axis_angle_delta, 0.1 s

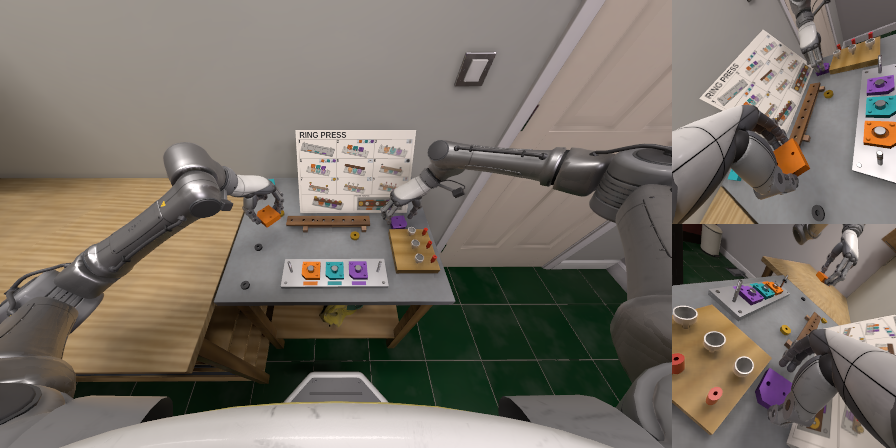R 635 -216 40, 0 0 -100, -16 99 0, 61, tips 12 12 134, 25 89 135, 7 90 135, -11 43 71. L 558 192 142, 0 1 -100, -72 69 0, 43, tips 14 -21 134, 25 -80 135, 7 -80 135, -11 -45 61. Base. Head 0 50. Camera 133 0 607, 64 0 -77, 0 -100 0

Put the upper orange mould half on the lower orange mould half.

right position: 0.0 0.0 -0.1; gripper: 6.1; thumb: 0.0 0.0 0.0; index: 0.0 0.0 0.0; middle: 0.0 0.0 0.0; ring: 0.0 0.0 0.1
left position: -3.7 -4.1 -0.2; rotation: 0.00 0.06 1.00 8.5; gripper: 2.8; thumb: 0.2 -3.9 -1.3; index: -0.2 2.1 -0.5; middle: -0.1 1.9 -0.7; ring: 0.0 0.0 0.0
base: 0.0 0.0 0.0
